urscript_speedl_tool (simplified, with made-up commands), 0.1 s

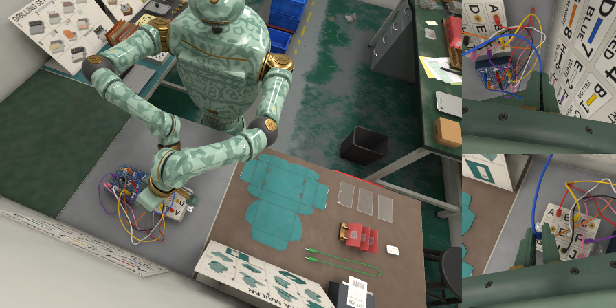R -138 701 235, 13 79 -60, -98 0 -21, 10. L -192 615 139, -44 88 -20, -45 -41 -79, 2. Base. Camera 875, 5 89 45, 100 -6 0

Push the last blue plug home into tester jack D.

right: speedl(in_tool([0.021, 0.088, 0.114, -0.10, -0.06, 0.09]), a=5)
right: rq_move(255)
left: speedl(in_tool([-0.013, 0.092, 0.112, -0.23, -0.13, 0.00]), a=5)
left: rq_move(255)
set_base([0.000, 0.000, 0.00])
